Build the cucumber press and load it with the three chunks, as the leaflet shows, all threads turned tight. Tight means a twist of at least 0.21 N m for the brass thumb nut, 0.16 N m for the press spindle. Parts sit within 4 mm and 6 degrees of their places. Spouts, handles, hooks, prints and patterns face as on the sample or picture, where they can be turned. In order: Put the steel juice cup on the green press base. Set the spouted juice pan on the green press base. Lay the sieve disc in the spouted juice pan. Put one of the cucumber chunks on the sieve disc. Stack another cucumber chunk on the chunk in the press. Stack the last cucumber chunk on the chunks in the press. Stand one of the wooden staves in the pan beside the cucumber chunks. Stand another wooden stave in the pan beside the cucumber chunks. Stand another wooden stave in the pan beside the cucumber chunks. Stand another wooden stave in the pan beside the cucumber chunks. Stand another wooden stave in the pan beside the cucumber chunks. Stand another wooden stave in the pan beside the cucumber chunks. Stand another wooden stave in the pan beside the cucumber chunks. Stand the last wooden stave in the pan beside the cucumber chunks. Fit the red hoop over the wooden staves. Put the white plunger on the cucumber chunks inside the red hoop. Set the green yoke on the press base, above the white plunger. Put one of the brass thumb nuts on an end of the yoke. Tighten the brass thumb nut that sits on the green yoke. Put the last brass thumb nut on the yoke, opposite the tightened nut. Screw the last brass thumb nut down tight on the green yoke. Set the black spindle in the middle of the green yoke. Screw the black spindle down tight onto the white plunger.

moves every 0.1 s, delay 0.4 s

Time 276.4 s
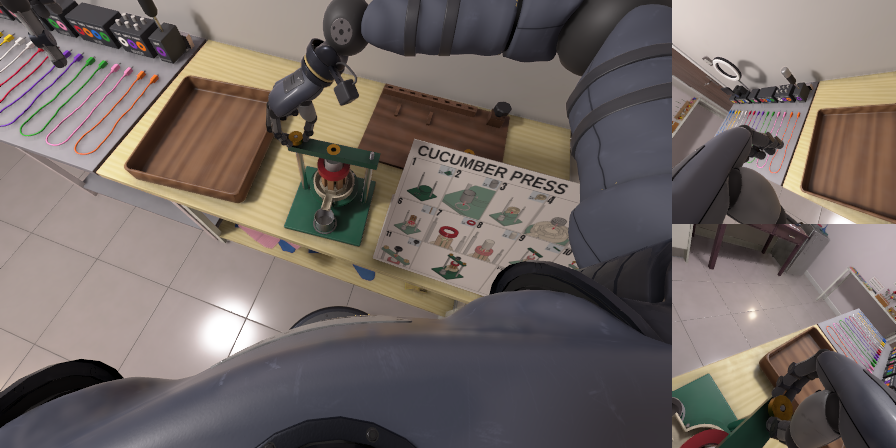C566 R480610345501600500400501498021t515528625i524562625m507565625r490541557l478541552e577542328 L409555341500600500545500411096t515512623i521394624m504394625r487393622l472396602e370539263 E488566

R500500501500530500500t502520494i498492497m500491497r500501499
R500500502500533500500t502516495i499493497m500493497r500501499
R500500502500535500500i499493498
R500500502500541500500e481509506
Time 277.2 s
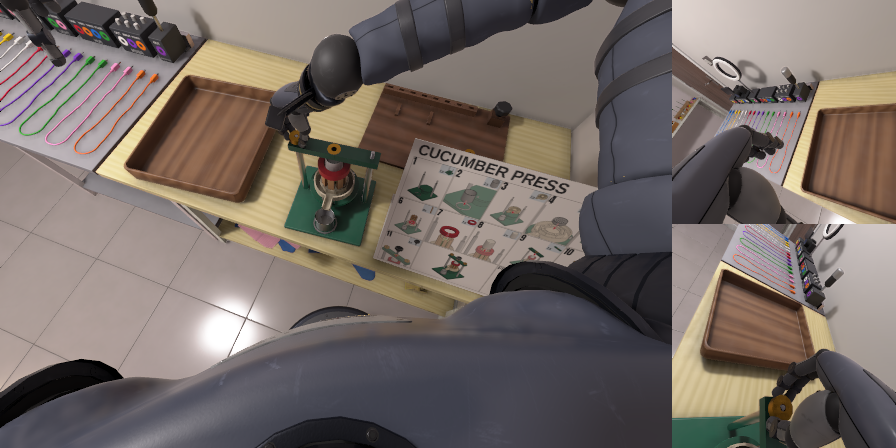C566 R480610345500600499439501579021t516528624i524563625m506565625r490543556l478542551e569529328 L409555341500600500545500411096t515512623i521394624m504394625r487393622l472396602e371539263 E488566

R502499501500553499500t502519494m500492497
R502499500500553499500t502521493i499491497m500491497e459512498
R502500500500551499500t501517495i499493497m500493498
R502499500500534499500
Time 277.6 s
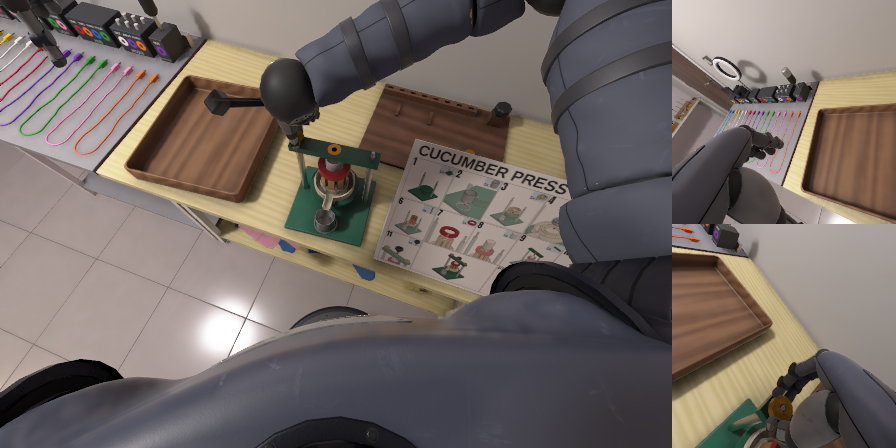C566 R480610346499600500511500599021t516528625i524562625m506565625r490543556l478542551e553533330 L409555341500600500545500411096t515512623i521394624m504394625r487393622l472396602e371539263 E488566

R502499499i498493498
R502499499500502500500
Rt502519495i498491498m499492497
Rt501516496i499492498m499493498
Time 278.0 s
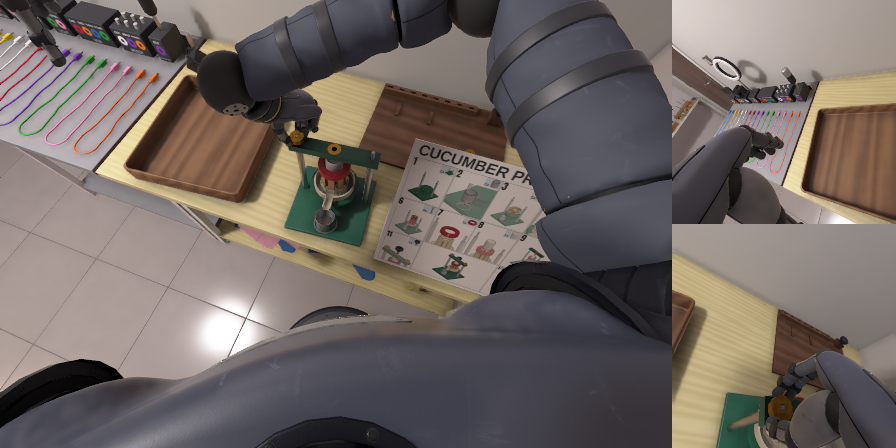C566 R480610346500600500568500573021t516528624i524563625m507565625r490543556l478542551e541537330 L409555341500600500545500411096t515512623i521394624m504394625r487393622l472396602e371539263 E488566

R502499499500498500500t500506499i500497499m500497499
R502499499500497500500t500499500i500501500m501501500
R502500500500497500500t500498500i500502500m501502500
R501500500500495500500t499497500i500503500m500504500
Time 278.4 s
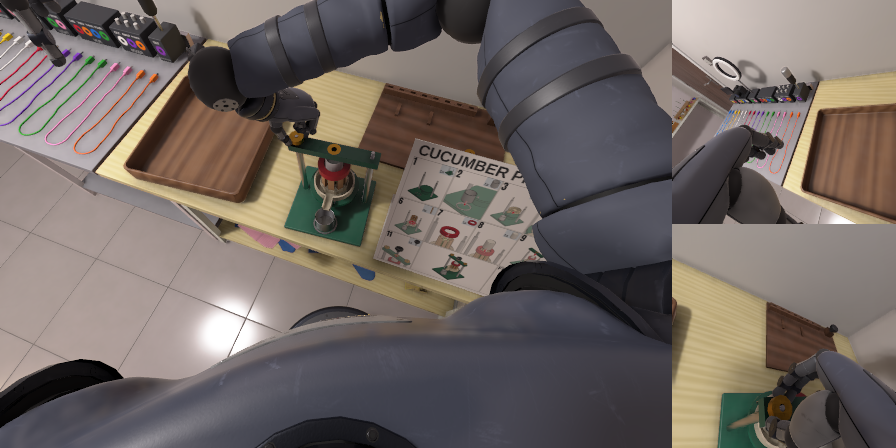C566 R480610346500600500572500569021t517528625i524563626m506565625r490543556l478542551e538538329 L409555341500600500545500411096t515512623i521394624m504394625r487393622l472396602e371539263 E488566

R500500500500478500500t499497500i500504500m500505500e513489501
R500500500500457500500t498497499i500506500r500499502l500499501
R500500500500446500500r500498506l501498505e538483502
R500499499500445500500t499499500m499501500r500499504l500498504
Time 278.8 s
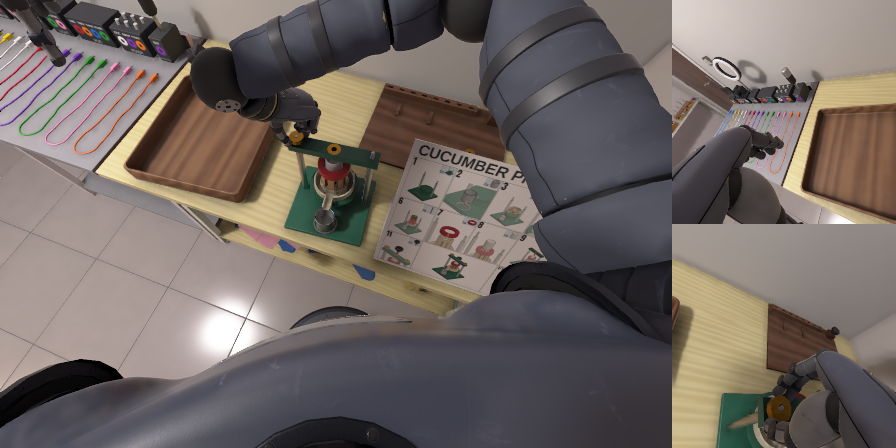C566 R480610346500600500570500571025t517525625i524565626m507566625r490543556l478542551e538538329 L409555341500600500545500411096t515512623i521394624m504394625r487393622l472396602e371539263 E488566

R500499499499445501500t499500500r500499507l501498506
R500500498499444501500e549494496
R500500499500445500500r500499504l501500504
R499499499500447500500r500500502l500500502e535492493
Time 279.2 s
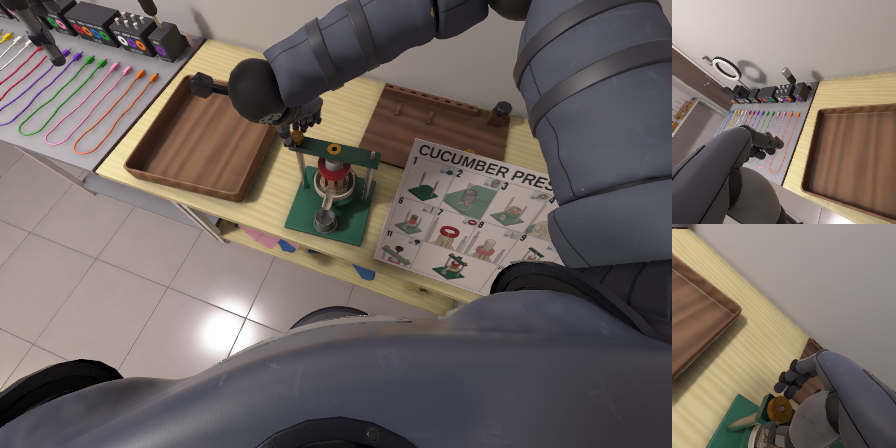C566 R480610346501600500507499600034t516522624i524571626m507571625r490541560l478540554e553532330 L409555341500600500545500411096t515512623i521394624m504394625r487393622l472396602e371539263 E488566

R500499499500456501500e522488493
R500499500500467501500e508482494
R500500500499474501500
R499500500499476500500
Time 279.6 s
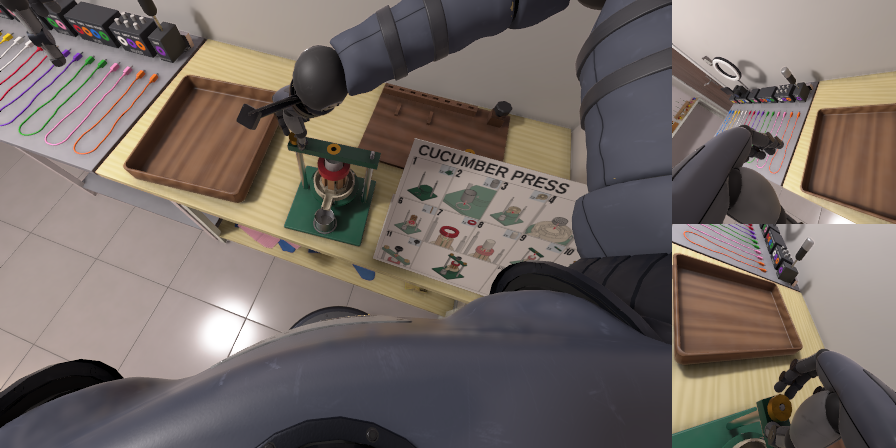C566 R480610345502600500433501575034t515522624i524571626m506571625r490540565l479539559e570529328 L409555341500600500545500411096t515512623i521394624m504394625r487393622l472396602e371539263 E488566

R500500501500476500500
R500499501500475501500e510520503
R500500500500475501500e518539505
R501500499500475500500e514547505
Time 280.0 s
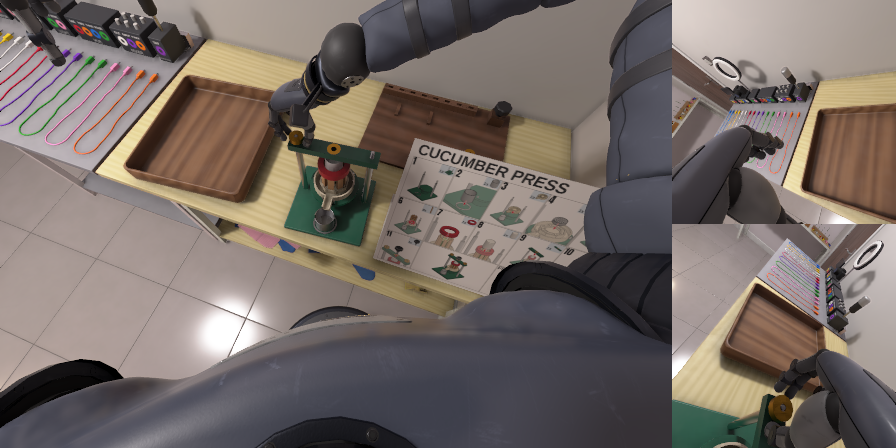C566 R480610345501600500408501540034t515522624i524571626m506571625r490540566l478539560e572523326 L409555341500600500545500411096t515512623i521394624m504394625r487393622l472396602e371539263 E488566

R501500500500474500500e509545503
R501500500500467500500e499549503 Le500500500
R501500499500458500500e485546504
R501501499500451500500t500508500i500494500m500491500
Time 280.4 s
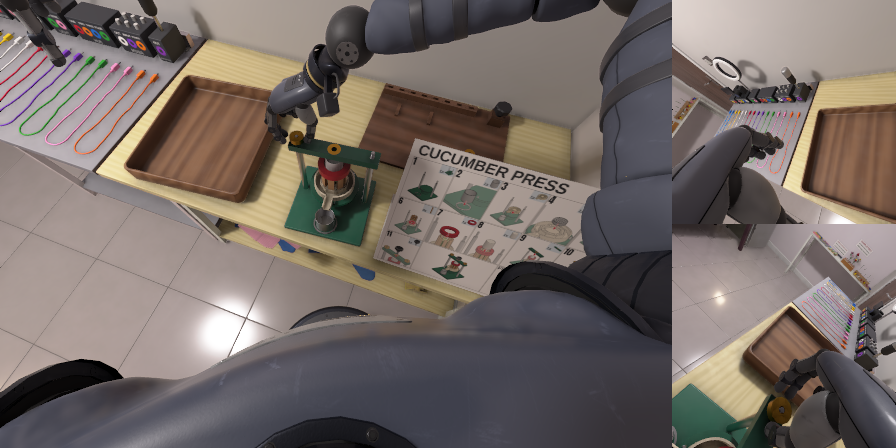C566 R480610345500600500400500510034t515522624i524571626m506571625r490540566l478539560e575531327 L409555341500600500545500411096t515512623i521394624m504394625r487393622l472396602e371539263 E488566

R500500500500447500500t500511500m500489500
R500500500500458500500t500505500i500494500m500494500e463503505
R499499499500479500500t500499500i500494500m500500499
Rt499499499i500494500
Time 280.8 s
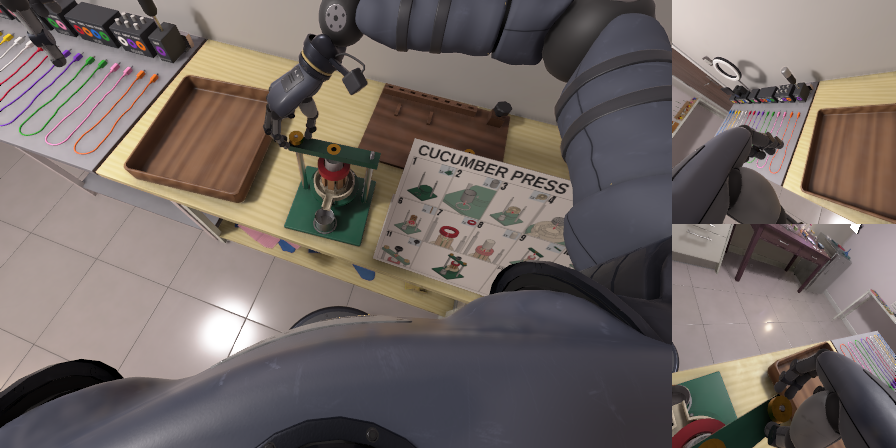C566 R480610345500600500413500450031t515524624i524570626m506569626r490540566l478539560e571553329 L409555341500600500545500411096t515512623i521394624m504394625r487393622l472396602e371539263 E488566

R500500500501501500500i500493499
hold
R500500501501502499500t500516496i498493497m500494498r500500499l500500499
R500500501501512499500t502529491i497487495m500488495r500500497l501500497
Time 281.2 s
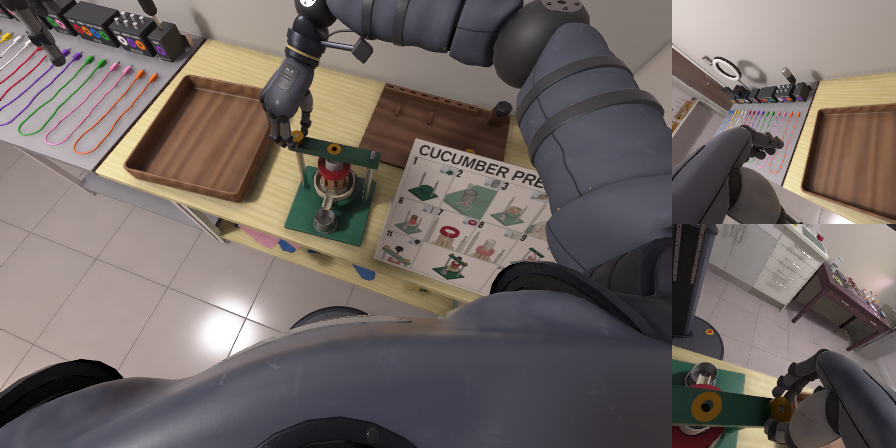C566 R480609345500600499438499421024t516524625i524562626m506565625r490540566l478539560e562554331 L409555341500600500545500411096t515512623i521394624m504394625r487393622l472396602e371539263 E488566

R500500501500531500500t504539484i496481492m499483493
R500500501500544501500t504541482i496479491m499483492r500500497l501501497
R499500500501548500500m499482492r500500497l501501497e534483494
R499500500501545500500t503533486i495483493m499485493e526472495
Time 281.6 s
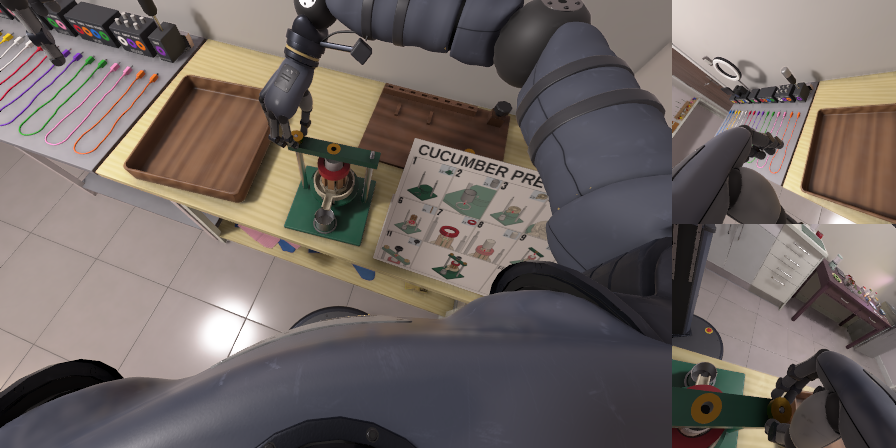C566 R481610345501600500432501426020t516527624i524560625m506563624r490540565l479539558e564554331 L409555341500600500545500411096t515512623i521394624m504394625r487393622l472396602e371539263 E488566

R499500501500539501500t505534486m499484493r500500497l500500498
R499500501500534501500t506538483i495481492m499482492l500500498e508472497
R500500502500533500500t506540481i497479491m500482491r500501497l500500498
R500500501500532500500t505537483i497480491l500501498e501489499
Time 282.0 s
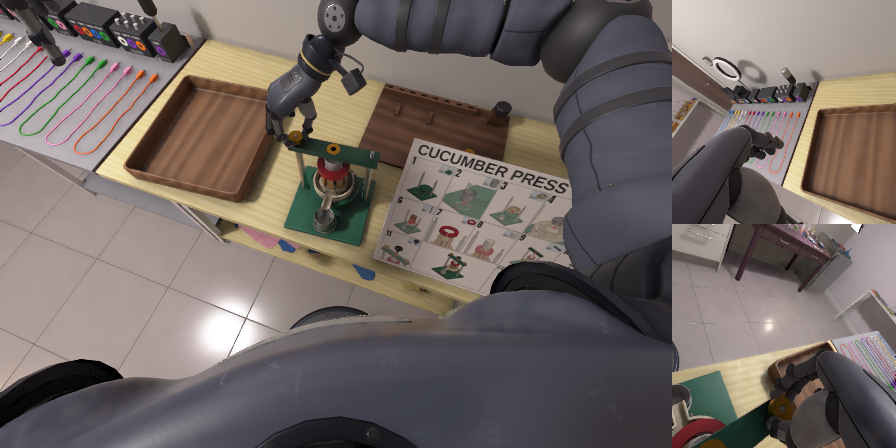C566 R480610345501600501402501482018t515528624i525559625m506564625r490540561l479540555e577547328 L409555341500600500545500411096t515512623i521394624m504394625r487393622l472396602e370539263 E488566

R500500501500532500500t504530488i496484493m499486493r500501498
R500500501500534500500t505528489i495486494m497486494l500501499
R500500501500539500500t505529489r499501499l500501499
R500500502500544500500t505530488i496484493m499485493
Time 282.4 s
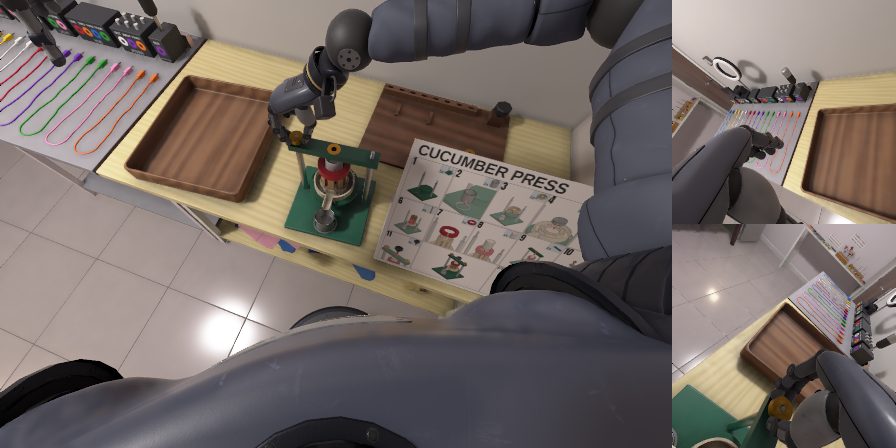C566 R480610345501600500405500530018t515528624i526559625m508564625r490541558l479540552e579539327 L409555341500600500545500411096t515512623i521394624m504394625r487393622l472396602e371539263 E488566

R501500502500547500500t504528490i497484494m500486494r500501499
R501500501500549500500r500501499
R501500501500550500500t504528489e458507506
R502500501501547500500t505530488i496484493m499485493
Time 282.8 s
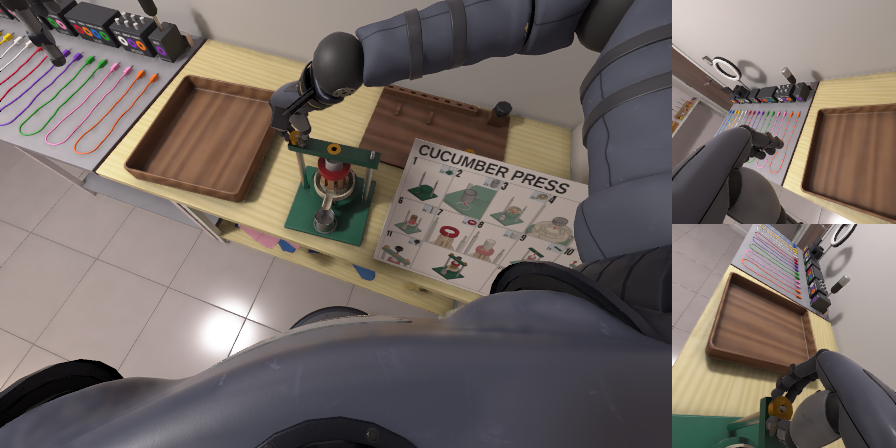C566 R480610345501600500435500576019t516528624i524560625m506564625r490542556l478542551e575542329 L409555341500600500545500411096t515512623i521394624m504394625r487393622l472396602e371539263 E488566

R502500501501537499500t507534486i496483493m499483492
R502500501500526499500t509538483i496482492m499480491
R502500500500521500500t510539481i496481491m499479490e482501500
R502500500500520500500
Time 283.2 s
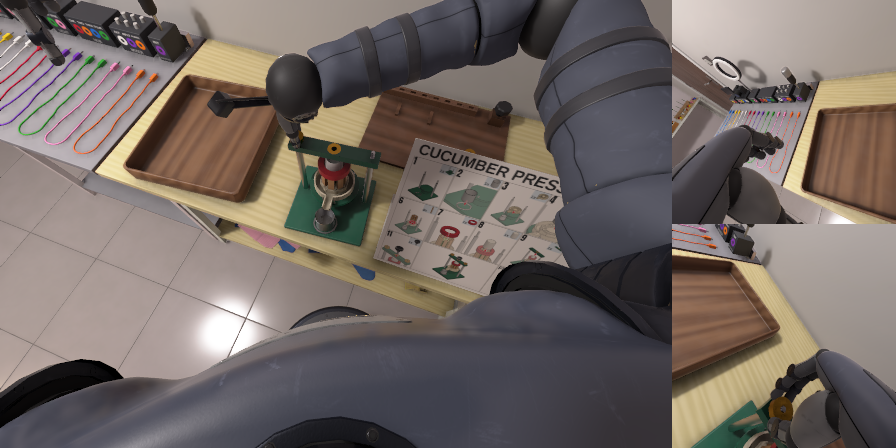C566 R479609346500600500491500600018t514528624i525559625m506564625r490543556l478542551e563544331 L409554341500600500545500411096t515512623i521394624m504394625r487393622l472396602e371538263 E488566

R501500501500520500500
R500500501500520499500
R502500501500521500500t506537482i492486494m501478489e482494499
R502500501500521500500e482487499
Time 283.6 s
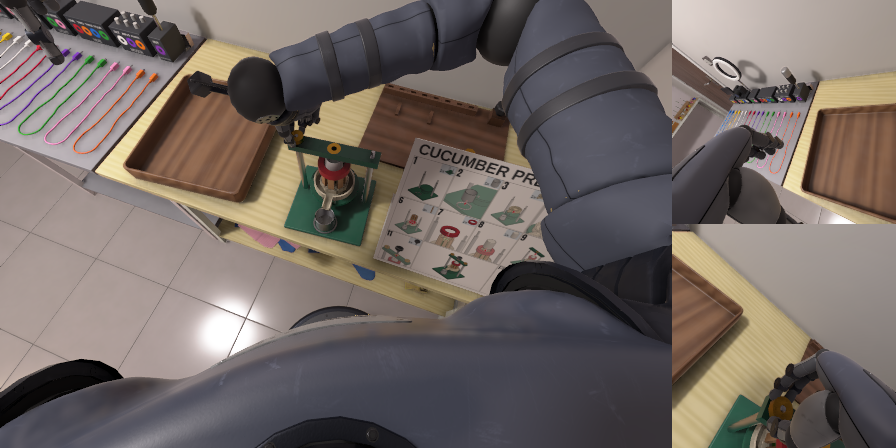C566 R479610346500600501532500595017t516529624i528557624m505564625r490543556l478542551e550547331 L409555341500600500545500411096t515512623i521394624m504394625r487393622l472396602e371538263 E488566

R503500501499520500500e483487498 Le500497499
R505501498499518499500t500532484i498486494m493478491e485487497
R504499494499511500500t498521489i499484493
Rt497520489i497481492
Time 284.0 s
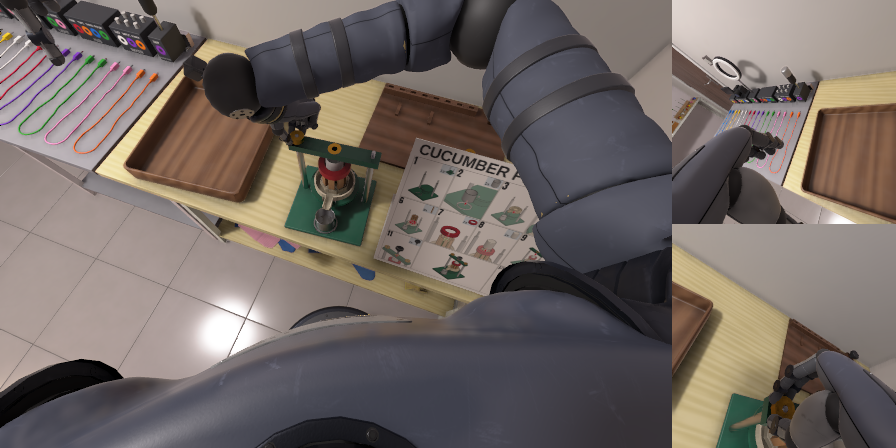C566 R479610347500600501559499581005t520537622i522551623m512564625r490543556l478542551e543546330 L409555341500600500545500411096t515512623i521394624m504394625r487393622l472396602e371539262 E488566

R499499493t498520489i495479491m499484493
Rt498520489i496477490
Rt499521488m499485492
Rt499521488i496477490m496486492 L499499497
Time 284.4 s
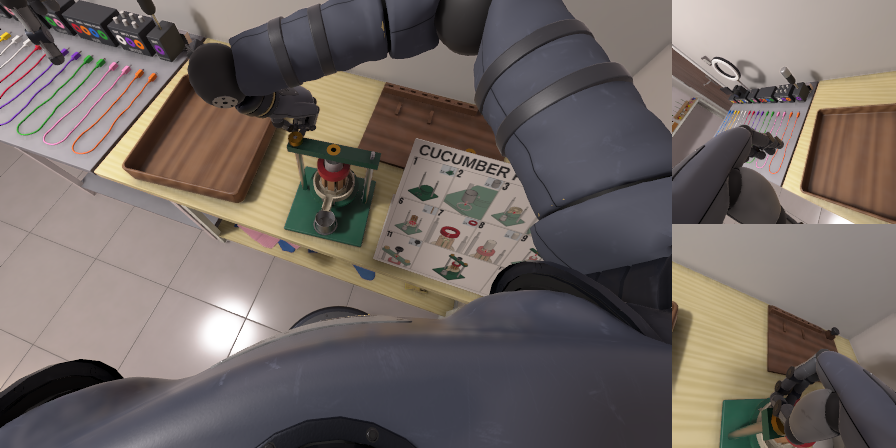C566 R480609348500600501572499569000t522550618i523556625m505555623r490543556l478542551e539542329 L409554341500600500545500411096t515512623i521394624m504394625r487393622l472396602e371538262 E488566

Rt498513493i497482492m498491495r500500501l500500501
Rt496491503i500500498m500507501r500498506l501497503
Rt495471506i501513500m501517502r500498505l501498505 L500499498
Rt495468506i502516500m501523503r500499508l501498507
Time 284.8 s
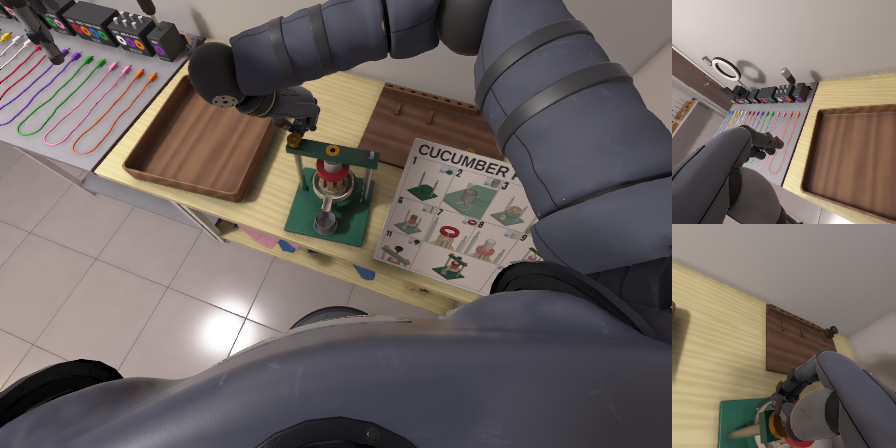C566 R480609347501600501572499569000t520551618i523556626m506552623r490543556l478542551e539542329 L408554341500600500545500411096t515512623i521394624m504394625r487393622l472396602e370538262 E488566

Rt494465506i501514500m500517502
Rt492465504m499508500r500500504
Rt490464503l500500501
Rt489464502
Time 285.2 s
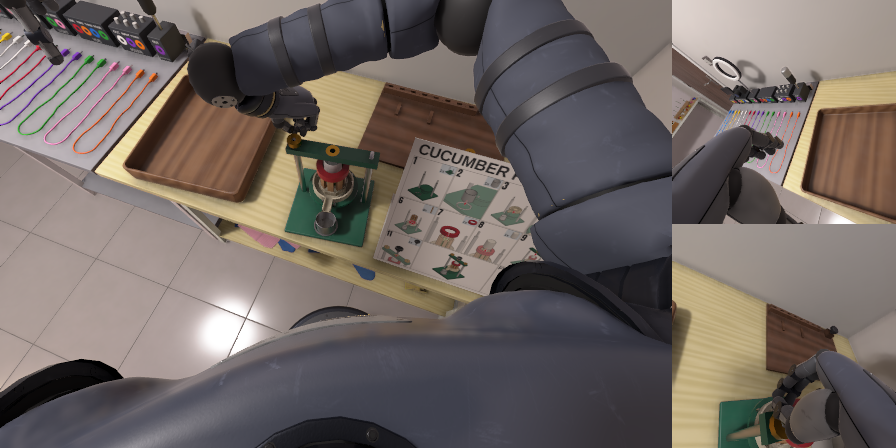C566 R480609348501600501572499569009t521543620i523567626m507568625r490540562l479539556e539542329 L409554341500600500545500411096t515512623i521394624m504394625r487393622l472396602e371538262 E488566

Rt488464501
Rt487469499
Rt498501500 L500499499
Rt504517502
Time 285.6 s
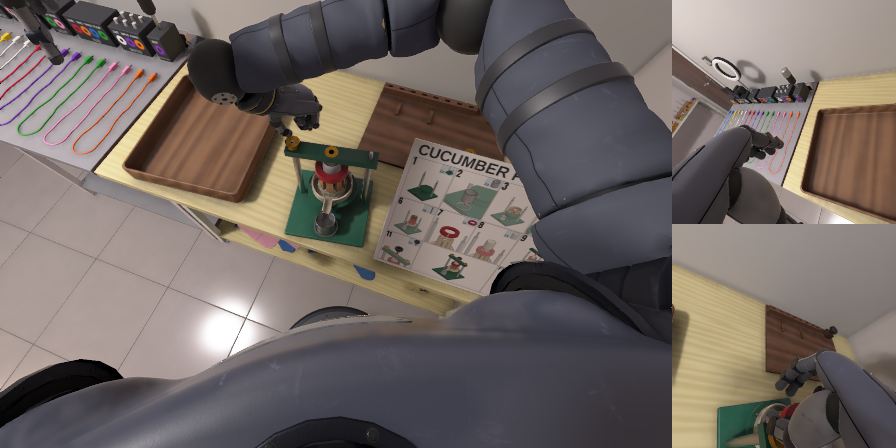C566 R480609348500600501573499569034t521526623i524574626m506575625r490540566l479539559e539542329 L409554341500600500545500411096t515512623i521394624m504394625r487393622l472396602e370538262 E488566

Rt505519502
Rt504513500
hold
Rt501505499
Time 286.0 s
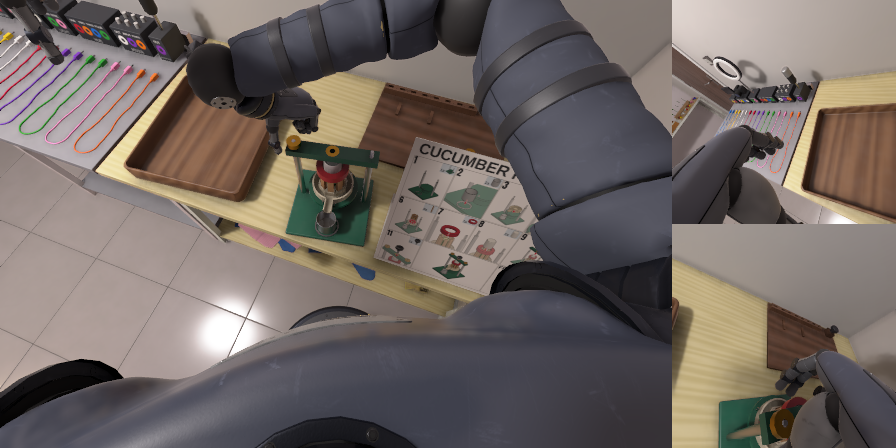C566 R480609347500600500572500570054t511506624i524574626m506575625r490540566l479539559e539542330 L409554341500600501545500411096t515512623i521394624m504394625r487393622l472396602e371538263 E488566

R501500499500494500500t500504500
R501500498500487500500t500504500
R501499496500483500500
R500500495500482500500t498504499
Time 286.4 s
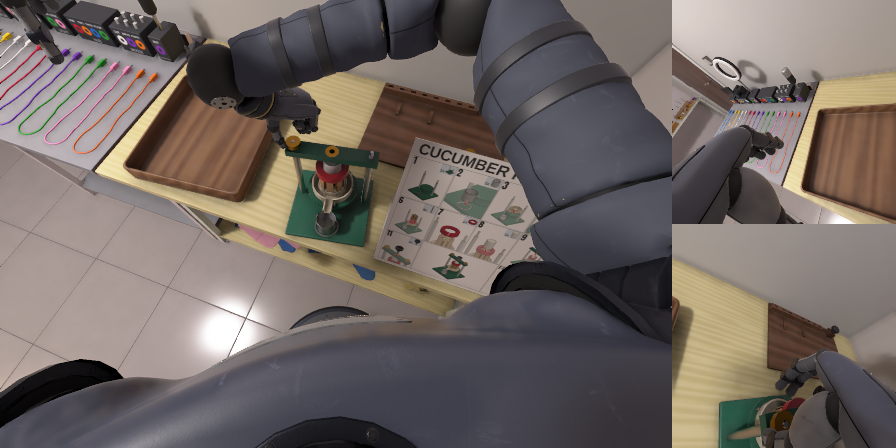C566 R480609347500600500572500570044t515516625i524574626m506575625r490540566l479539559e539542330 L409554341500600500545500411096t515512623i521394624m504394625r487393622l472396602e371538263 E488566

R500500494500482500500t496504499
R501499495500481500500e511492501
R502499496500481500500t495503500e513491501
R501500496500482500500t498501500i500498500m500498501e513494501
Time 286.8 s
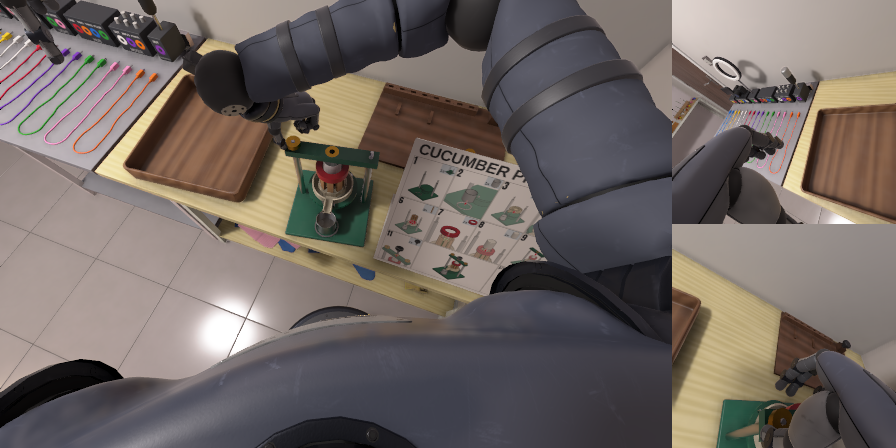C566 R479609345500600500558500582042t518518625i524574626m506575625r490540566l479539559e541541330 L409554341500600500545500411096t515512623i521394624m504394625r487393622l472396602e371538262 E488566

R500501495500482500500t500505499i500497499m500499500e514497501
R499499496500482501500t501511498i499494499m500496499r500500498l500501498e513494500
R499499497500488501500t501500500i500501500m500499500r500499500l500500501e510495500
R500499499500495500500t500497501i500502501r500500501l500500501
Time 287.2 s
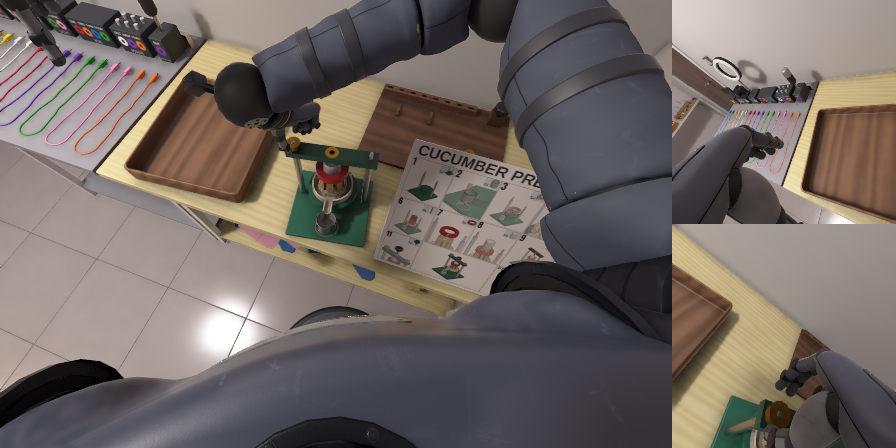C566 R479610344501600500534499594040t515520624i524574626m506575625r490540566l479539559e546539331 L409555341500600500545500411096t515512623i521394624m504394625r487393622l472396602e371538262 E488566

Rt500495501r500500501
Rt500498500
Rt500503500i500496500m500498500
R500500500500501500500t500505500i500493499m500495500
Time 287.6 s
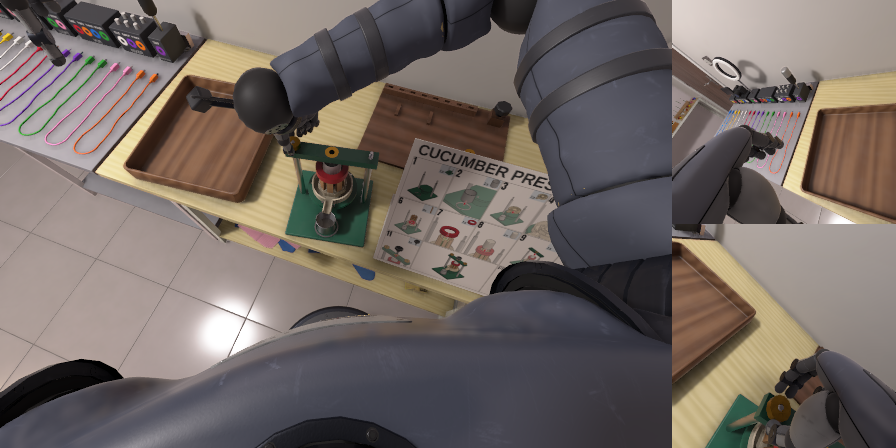C566 R479610342500600501514499599033t515524624i523572625m506573625r490540565l479539559e551537331 L409555341500600500545500411096t515512623i521394624m504394625r487393622l472396602e371538262 E488566

R500500500500502500500t500505500i500493499m500495500
Rt500504500i500494500m500495500
R500500501500502500500t500499500i500496500m500495500
R500500501i500496500m500495500
R500500500500502500500i500495500m500495500
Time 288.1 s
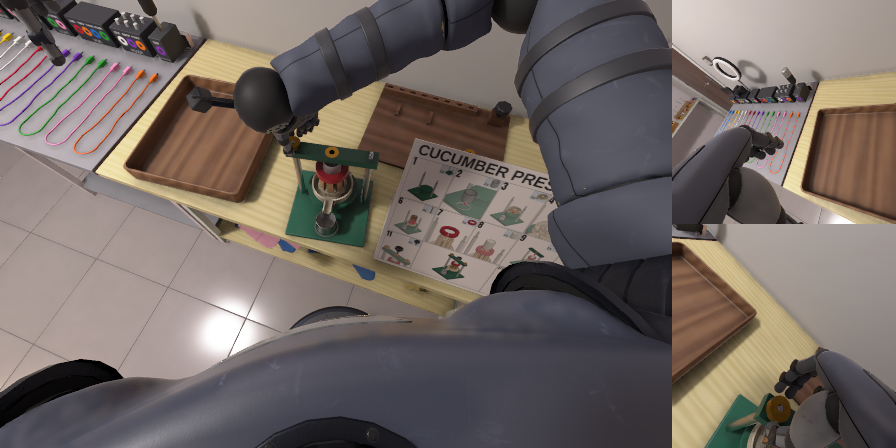C566 R479610342500600500514500599030t515524624i523568625m506570625r490540566l478539560e551537331 L409555341500600500545500411096t515512623i521394624m504394625r487393622l472396602e371538262 E488566

R500500500500505500500i501500500m500495500
R499500500500510500500t501505499i500498499m500498499
R499501499500513500500t502522495i498491497m500492496r500500498l501500498
R499501499500513500500t503532489i497485495m499487493r500500497
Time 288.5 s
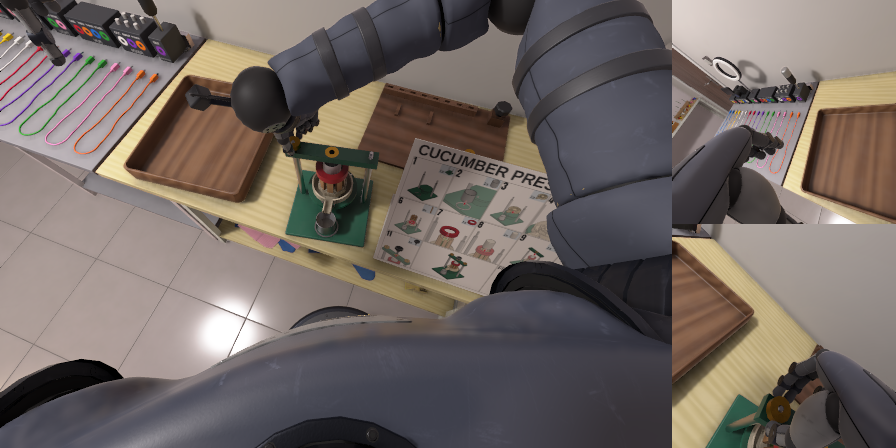C566 R479610342500600500516500599026t515523625i524563625m506565625r490540566l478539560e550537331 L409555341500600500545500411096t515512623i521394624m504394625r487393622l472396602e371538262 E488566

R499500500500513500500t503529490m499486493r500500497l501500497
R500500501500513500500t504528490i498485495m499484493r500500497
R501500500500509500500t506532488i498484494m500482492r500500497l501500497
R501500500500504500500t508536485i497483493m500480490r500500497
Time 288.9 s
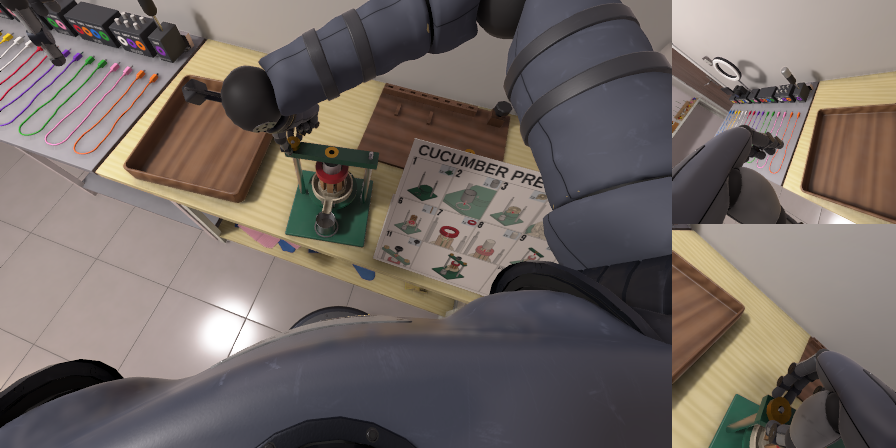C566 R478610342500600500531499595021t514526624i524561625m506563625r490540565l479539559e546539331 L409555341500600500545500411096t515512623i521394624m504394625r487393622l472396602e371538262 E488566

Rt509540482i496482492m499478489r500500497l500500498
Rr500501497l500500498
R500500500500501500500l500501498
R499500500500505500500r500501498
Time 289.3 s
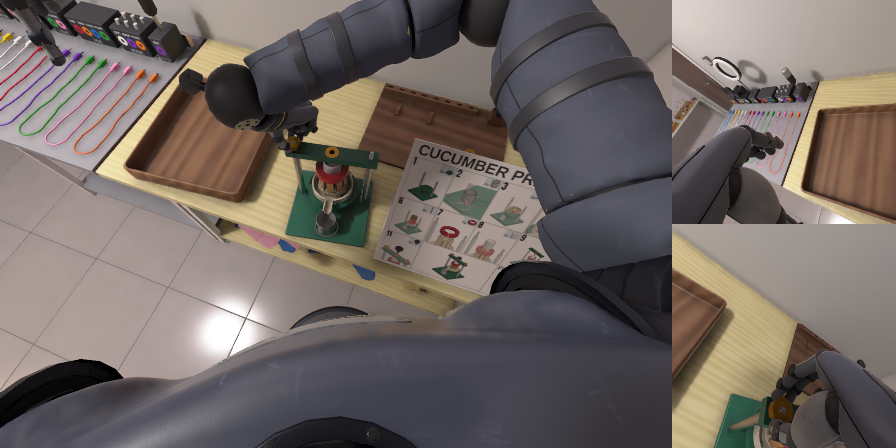C566 R478610343500600500545500590019t512527624i524559625m507563625r490540561l479539555e544540330 L409555341500600500545500411096t515512623i521394624m504394625r487393622l472396602e371538262 E488566

R499500500500511500500
R500500500500514500500t510540481r499501498l500501499e491503499
R500501500500515500500m494477488 Le500500500
R500501500500515500500e489502498
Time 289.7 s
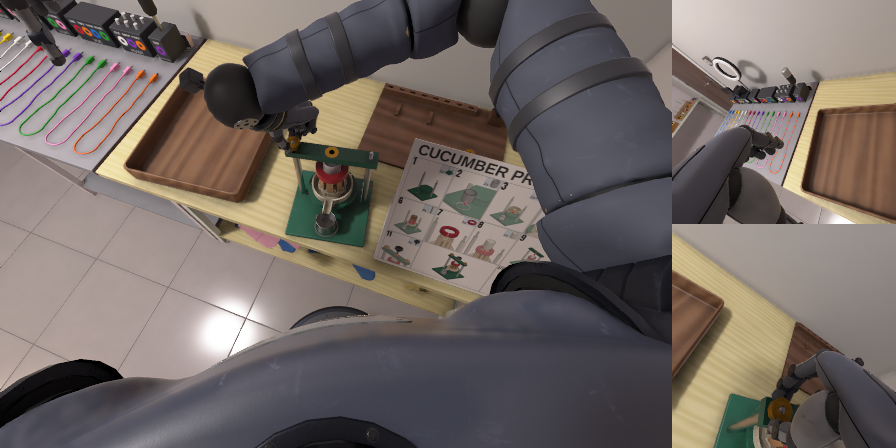C566 R478610343500600500545500589019t513527624i523559625m510563625r490541558l479539553e543540330 L409555341500600500545500411096t515512623i521394624m504394625r487393622l472396602e371538262 E488566

R500500500500515500500t514540481i497484493m494476488r500502499l500501499
R501500500500511500500
Rt517540481m495475487
Rm500476488
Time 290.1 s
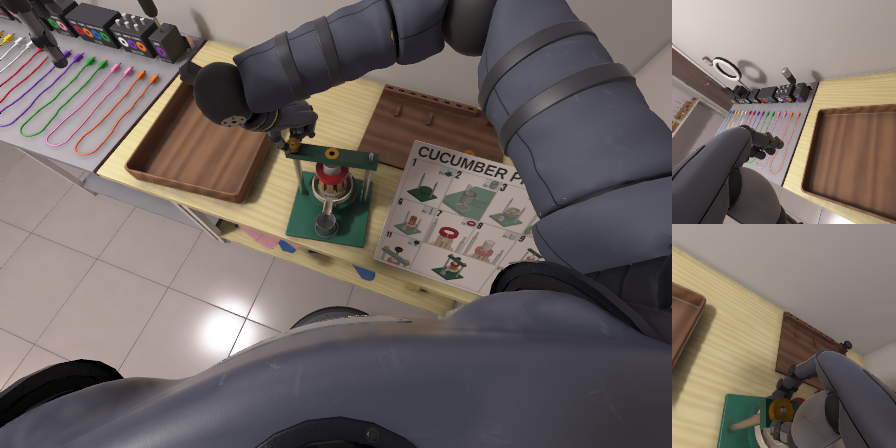C566 R478610343500600500563500578018t509527624i523557624m512563625r490542556l479541552e539542330 L409555341500600500545500411096t515512623i521394624m504394625r487393622l472396602e371538262 E488566

hold
Rt512535485i499487494m501480490
Rt504515496i500494498m502490496
R502500499t497499500i499499500m502501500
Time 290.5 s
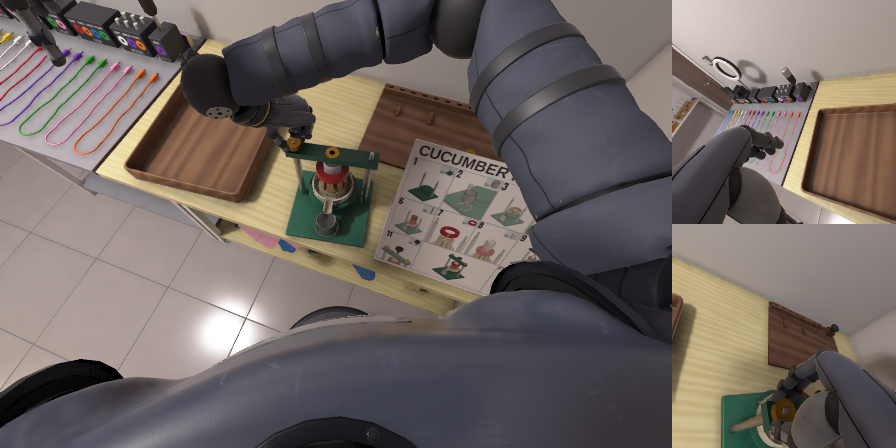C566 R478610343500600500571500570018t510527624i522557624m504564626r490543556l478542551e537543329 L409555341500600500545500411096t515512623i521394624m504394625r487393622l472396602e371538262 E488566

Rt497498500i498501500m500502500
Rt498498500i499502500m501503500
Rt499497499i499503499m501504500
Rt501492500i500512500m501509500r500498504l500499503
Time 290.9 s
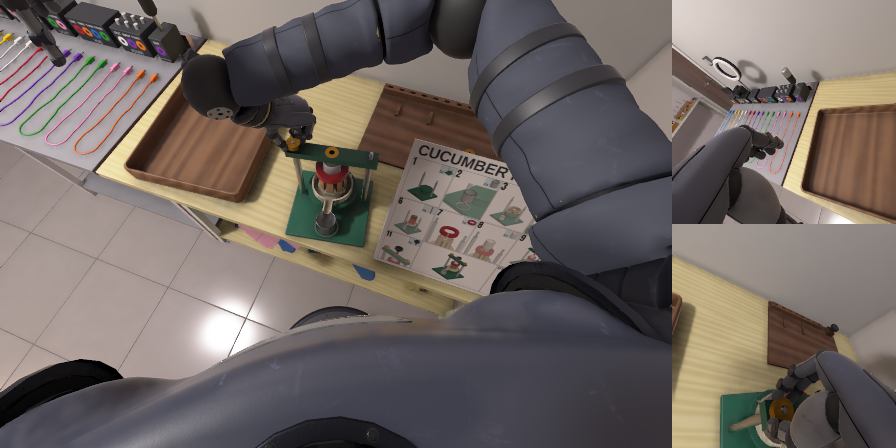C566 R478610343500600500571500570020t514527624i524558625m504564626r490543556l478542551e537543330 L409555341500600500545500411096t515512623i521394624m504394625r487393622l472396602e371538263 E488566

Rt502494500i500515500m501507500
Rt503497500i501512500r500498507l501498506
Ri501504500
R500496500t501501500m501500499r500500504l500500503
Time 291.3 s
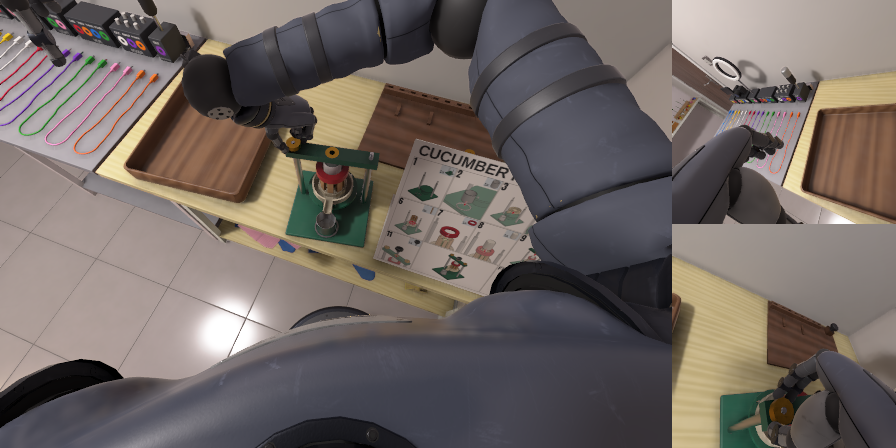C566 R479610343500600500572500570026t512523624i522562625m504568626r490543556l478542551e538543329 L409555341500600500545500411096t515512623i521394624m504394625r487393622l472396602e371538262 E488566

R500489500i501498501r500500502l500500502e500485499
R500484500500499500500m501500500r500500502l500500502e498478498
R501483500e502483499
R503487500500496500500r500500501e506489500
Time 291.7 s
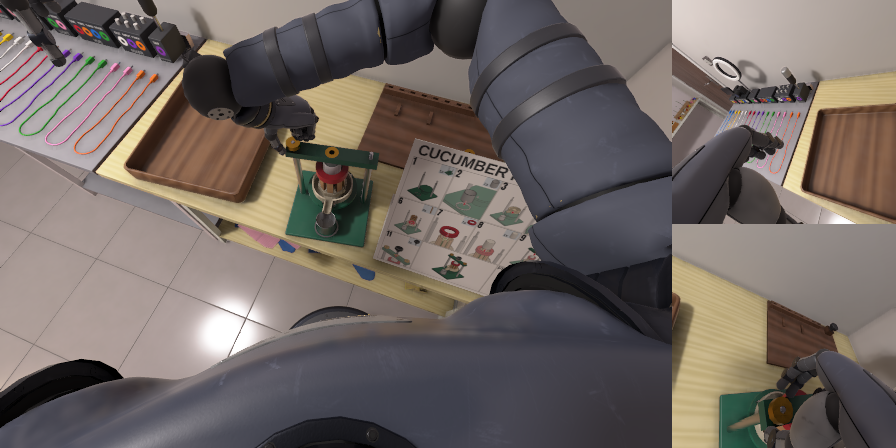C566 R479610343500600500572500570042t514518624i523576625m505574626r490541563l479539557e538543330 L409555341500600500545500411096t515512623i521394624m504394625r487393622l472396602e371538262 E488566

R505494502500491500500
R507499504500486500500
R509501505500483500500
R510503505500481500500
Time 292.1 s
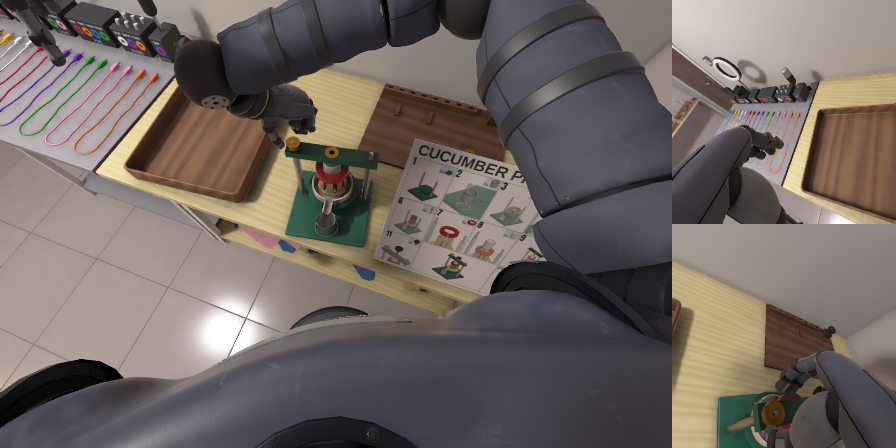C566 R479605343500600500571500570040t514519624i524574626m506574625r490541565l478540559e538537329 L409555341500600500545500411096t515512623i521394624m504394625r487393622l472396602e371538262 E488566

R510504504500480500500
R510504504500480500500
R510504505500480500500
R510504505500480500500
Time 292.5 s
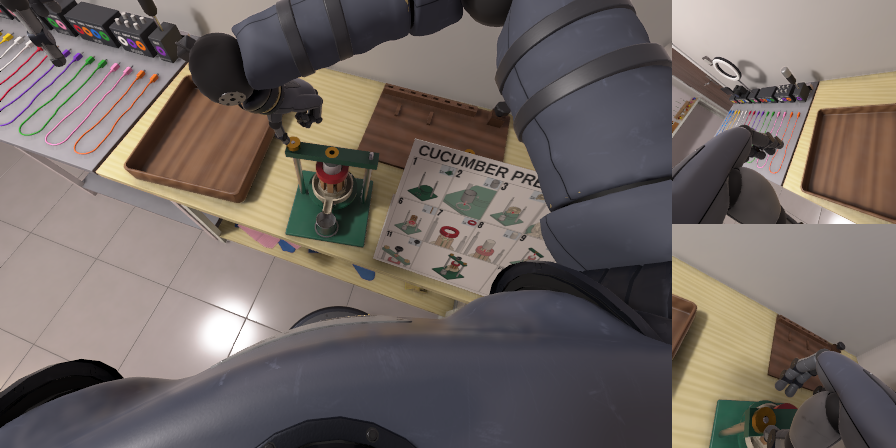C566 R482603344500600500554500584040t514519624i524574626m507574625r490541565l478540559e546534330 L409555341500600500545500411096t515512623i521394624m504394625r487393622l472396602e371538262 E488566

R510504505500480500500
R509504505500480500500
R509503505500481500500
R510504504500481500500
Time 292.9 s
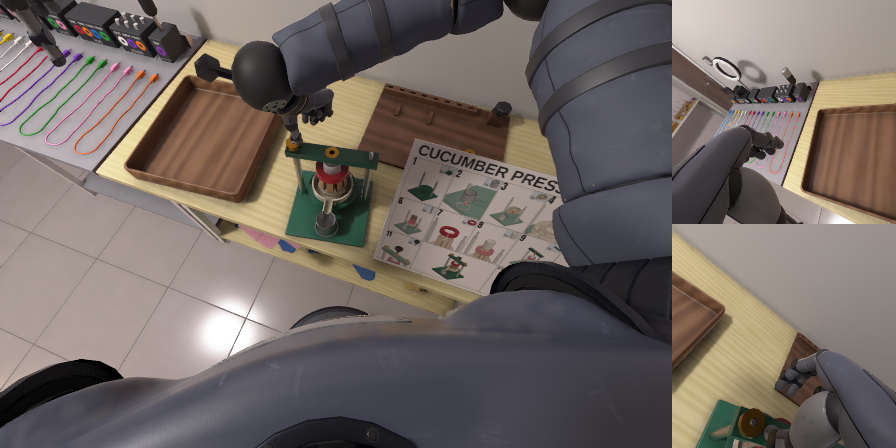C566 R485605346500600500531500595040t514519624i524574626m507574625r490541565l478540559e554533330 L409555341500600500545500411096t515512623i521394624m504394625r487393622l472396602e371538262 E488566

R510504505500480500500
R510504505500480501500
R510504505500480501500
R510504504500480500500
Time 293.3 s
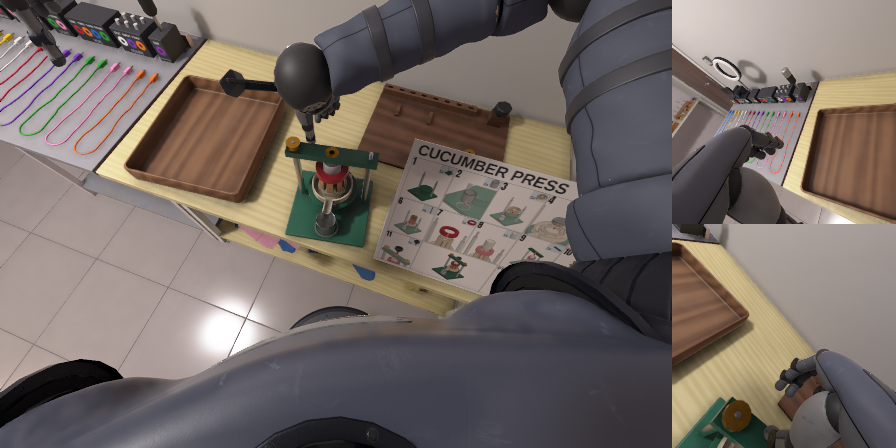C566 R489607348500600500502500600040t514519624i524574626m507574625r490541566l478540559e566533330 L409555341500600500545500411096t515512623i521394624m504394625r487393622l472396602e371538262 E488566

R510504505500481500500e523498492
R510503505500481500500
R510504505500480500500
R510504505500480500500
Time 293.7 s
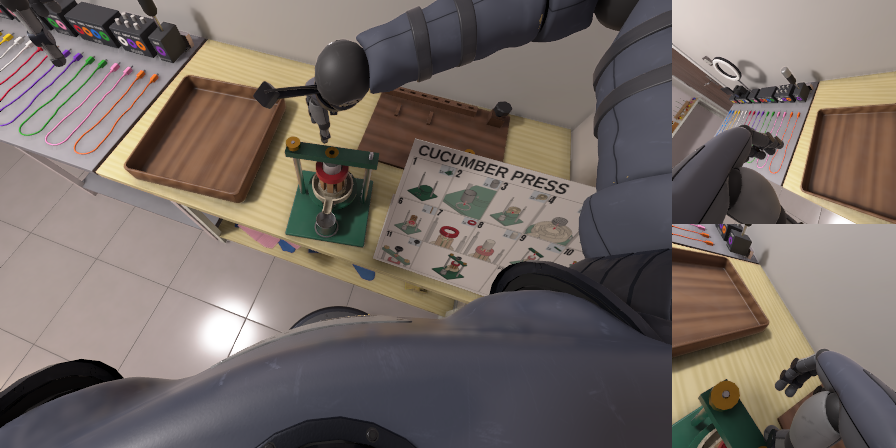C566 R494609351500600500469500595040t514519624i524574626m507574625r490541566l478540559e580535326 L409555341500600500545500411096t515512623i521394624m504394625r487393622l472396602e371538262 E488566

R510504505500480500500
R514505506500480500500
R520508506499480500500e517494490
R529511507500481500500e522496487
